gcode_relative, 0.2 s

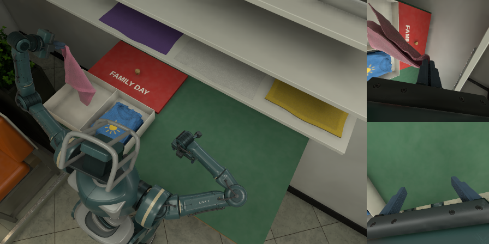R 343 -173 179, 9 3 -100, -8 -100 -3, 101. L 372 510 491, 74 -3 -67, 67 -5 74, 2. Base. Camera -132 -388 1420, 44 22 -87, 53 -85 5

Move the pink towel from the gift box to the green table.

T2 G91 G1 X-5.4 Y-2.9 Z32.1 A-0.6 B-4.6 C1.7 S0.0
